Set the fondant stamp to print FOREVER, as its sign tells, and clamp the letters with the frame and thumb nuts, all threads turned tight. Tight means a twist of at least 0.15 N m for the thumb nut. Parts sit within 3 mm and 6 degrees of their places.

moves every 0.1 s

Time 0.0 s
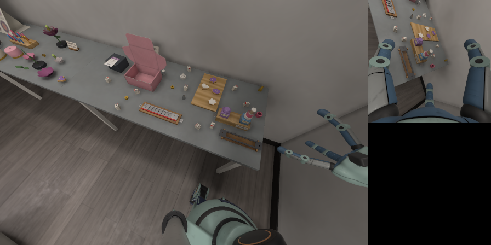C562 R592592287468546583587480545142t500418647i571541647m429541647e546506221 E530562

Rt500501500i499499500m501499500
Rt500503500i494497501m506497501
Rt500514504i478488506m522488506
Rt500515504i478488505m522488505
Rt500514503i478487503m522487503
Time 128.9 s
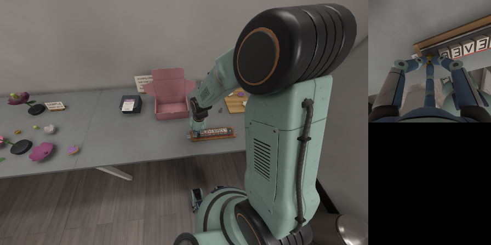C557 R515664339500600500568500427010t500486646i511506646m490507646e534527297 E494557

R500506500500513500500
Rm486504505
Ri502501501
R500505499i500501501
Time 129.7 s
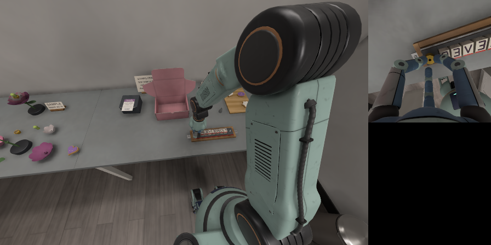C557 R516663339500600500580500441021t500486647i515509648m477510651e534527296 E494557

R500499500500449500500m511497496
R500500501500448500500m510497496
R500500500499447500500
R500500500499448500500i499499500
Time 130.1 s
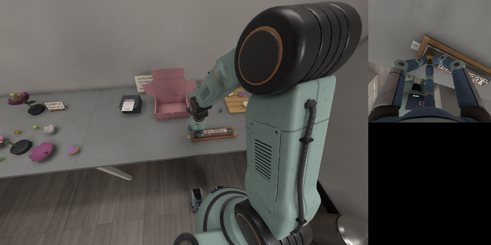C557 R516663339500600500599500515012t500486647i512507647m488507647e534527296 E494557

R500501500500446500500
R500501500500446500500
R500500500499447500500
R500500500499447500500
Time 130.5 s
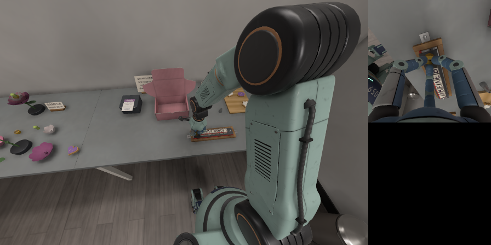C557 R516663339500600500556500583011t500486646i512507647m488507647e534527296 E494557

R500500500500447500500
R500500500500448501500
R500500500499448500500
R500500500499446500500
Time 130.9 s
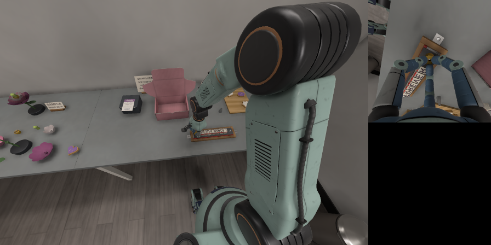C557 R516663339500600500479500598011t500486646i512507647m488507647e534527296 E494557

R500500500500447500500
R500500500500447500500
R500500500499447500500
R500501500499450500500
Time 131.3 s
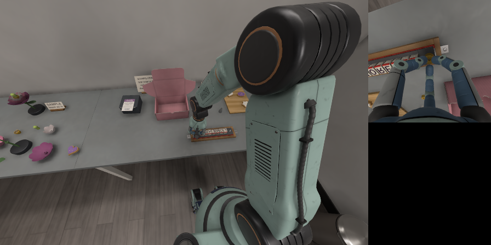C557 R516663339500600500415500553011t500486646i512507647m488507647e534527296 E494557

R500505500500470500500
R500508500500493500500
R500506500500521500500
R501505500500543500500i501501501
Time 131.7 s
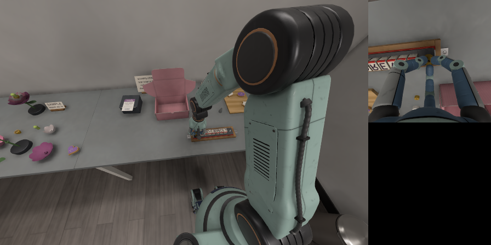C557 R515664339500600500418500557010t500486646i511505645m488507647e534527298 E494557

R501505500500552500500
R501505500500555499500i502502502
R501505500500554499500
R501505499500554499500m501499500
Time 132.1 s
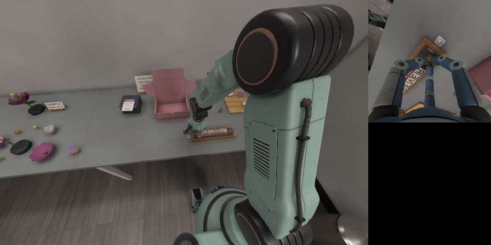C557 R515665339500600500484500599010t500487646i510506645m488507647e534527298 E494557

R502504499500555499500i503502503
R501504499500555500500i503502503
R501505499500554500500i503502503
R501505499500555500500m502499500
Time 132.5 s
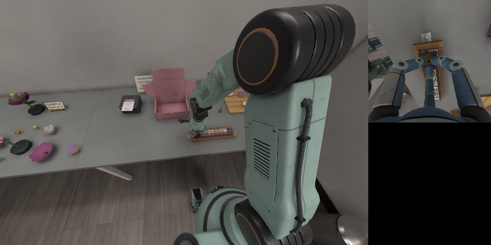C557 R515664339500600501560500580010t500486646i510506645m488507647e534527297 E494557

R500505498499554500500i504503504
R500505498499556500500i505503504
R500505499499555499500
R500505499499555499500m502498499
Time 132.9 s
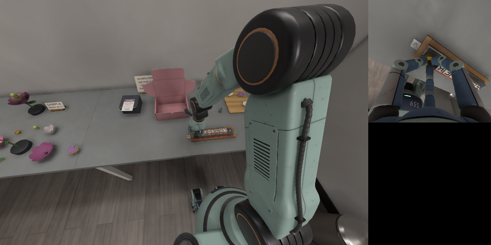C557 R516664339500600500600500510010t500486646i510507646m488507647e534527297 E494557

R500505499500554500500i506502503
R499505499500554500500
R499505499500555500500
R499505499500551500500m502498498
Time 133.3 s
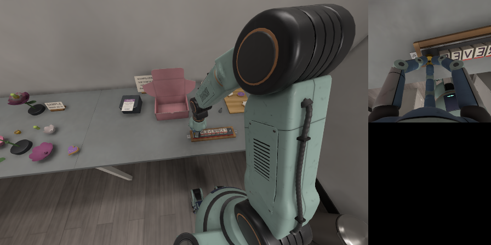C557 R516664339500600501576500435011t500486646i511506646m489508647e534527297 E494557

R499505500500531501500i506503503
R499505500500511501500
Ri506503504
R499505500499501500500m501497499
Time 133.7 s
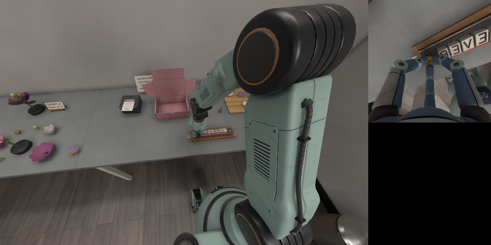C557 R516664339500600501563500422011t500486646i512506646m488507647e534527297 E494557

hold
hold
R499501500
R499497500500497501500m502498499
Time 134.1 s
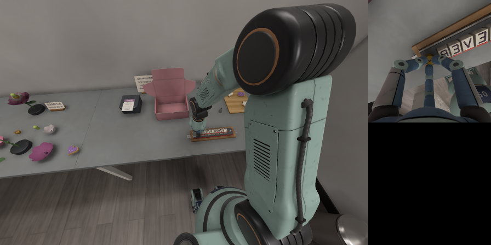C557 R516664339500600500564500423011t500486646i513507648m489505646e534527297 E494557

R500497500500478501500
R501499500500458500500i500501500m500501500
R500500500500449500500i496498497
R500500500499448500500m499502501
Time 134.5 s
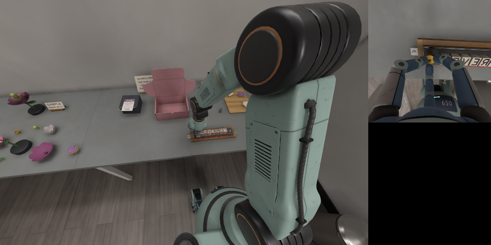C557 R516663339500600500597500475012t500486646i514508648m489506646e534527296 E494557

R500500500499446500500i497498498
R500500500499446500500
R500500500500447501500
R500500500500447501500
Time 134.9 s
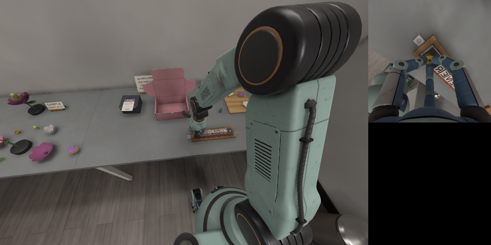C557 R516663339500600500585500553011t500486646i512507647m489507647e534527296 E494557

R500500500500446500500
R500501500499446500500
R500501500499447500500
R500500500500446500500
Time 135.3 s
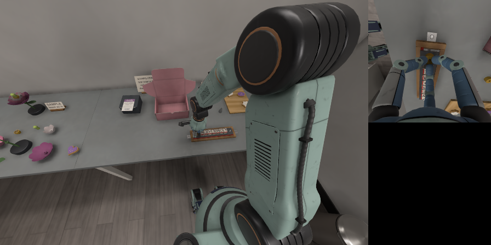C557 R516663339500600500520500598011t500486646i512507647m489507647e534527297 E494557

R500500500500446500500
R500500500500446500500
R500500500499446500500
R500500500499446500500
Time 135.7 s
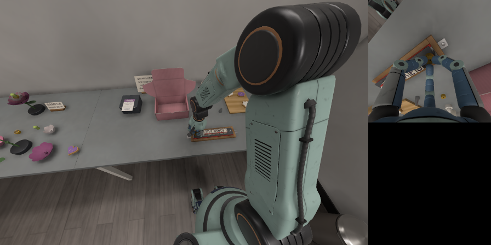C557 R516663339500600500441500581011t500486646i512507647m489507647e534527296 E494557

R500500500500447500500
R500501500500451500500
R500505500500469500500
R500508500500493500500
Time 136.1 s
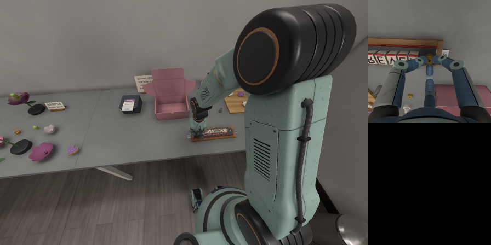C557 R516664339500600501407500536011t500486646i512507647m489506646e534527297 E494557

R500505499500521500500
R500505498499543500500
R500505499499553500500i499501500m498500502
R501504498500554500500m497500502
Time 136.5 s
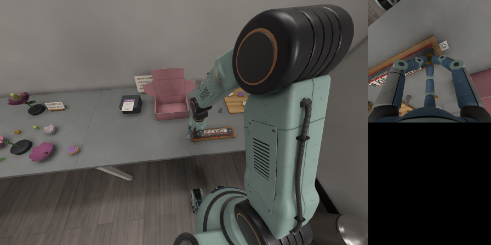C557 R515665339500600501445499584010t500486646i512507647m490507645e534528298 E494557

R500504498500555500500i499501500
R500504498499555500500i499500500
R500505498499555500500m496500503
R500505498500555500500
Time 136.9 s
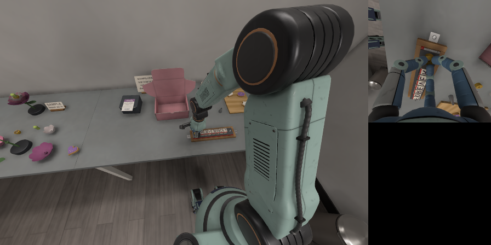C557 R516665339500600501523499597010t500486646i511507647m490507645e534527297 E494557

R499504498500555500500m496499503
R499505499500555501500
R499505499500555501500m495499503
R499505499500554501500
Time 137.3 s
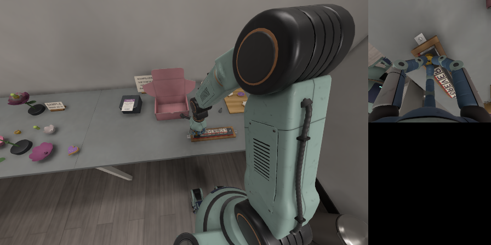C557 R516664339500600500586500551010t500486646i511507647m490507646e534527297 E494557

R499505499500555500500m495499503
R499505500500555500500
R498505500500554501500m494498503
R499505500501556501500
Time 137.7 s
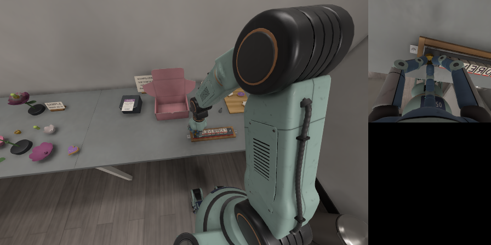C557 R516665339500600500596500471010t500486646i511507647m490507646e534528298 E494557

R499505500501555500500m493498503
R499505501501550500500
R499505501500531500500m492499504
R499505501500512500500
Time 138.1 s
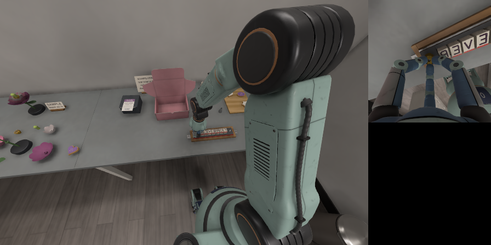C557 R516665339500600499565500424010t500486646i511507647m490507646e534527298 E494557

Rm491499504
hold
R499504501m490499504
R499500501
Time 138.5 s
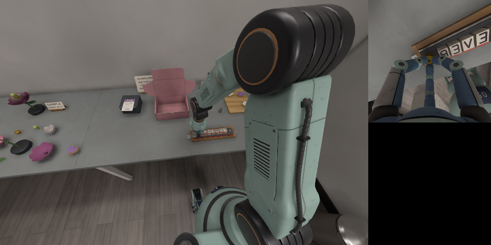C557 R516664339500600499564500423010t500486646i511507647m490506646e534527298 E494557

R499497501501497500500i500499499m490500504
R499497501501478500500m491500503
R500498500500458500500m503501499
R501500500499449500500i501500500m507501497
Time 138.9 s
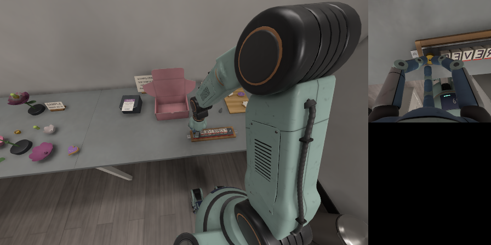C557 R516663339500600500590500457014t500486646i511506646m483506649e534527297 E494557

R500500500500447500500
R500500500500448500500
R500500500500448500500
R500500500500447500500
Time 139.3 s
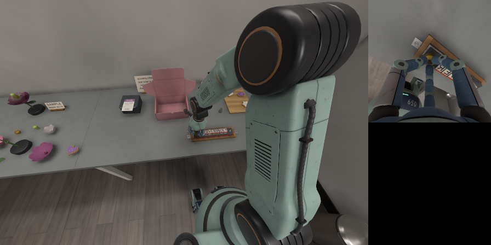C557 R516663339500600500594500535011t500486646i512506646m488507647e534527296 E494557

R500500500499446500500
R500500500499447500500
R500501500500448500500
R500500500500447500500
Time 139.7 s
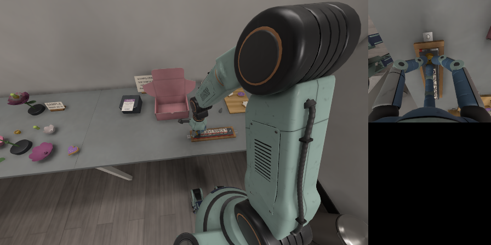C557 R516664339500600500539499592011t500486646i512506646m488507647e534527296 E494557

R500500500499447500500
R500500500499448500500
R500501500499447500500
R500500500500447500500
